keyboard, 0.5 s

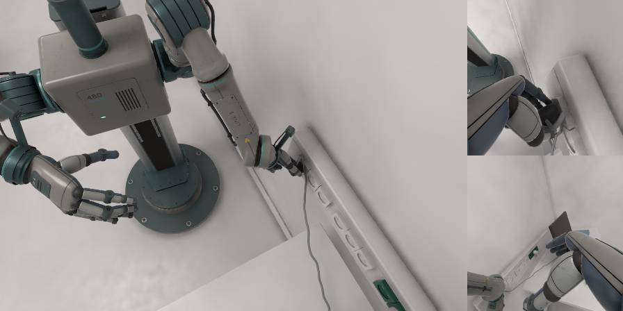R -196 504 189, 77 55 33, 49 -17 -86, 93, tips 15 -10 122, 21 103 119, 4 105 123, -13 105 119, -28 101 98. L 177 834 348, 74 62 -27, 28 -64 -71, 30, tips 10 -18 122, 25 -64 123, 3 -61 123, -8 -28 64, -17 -31 56. Camera 1719, 0 91 42, 100 0 0

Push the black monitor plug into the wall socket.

L> s1 x14 index 3 -33 7 middle 0 -8 7
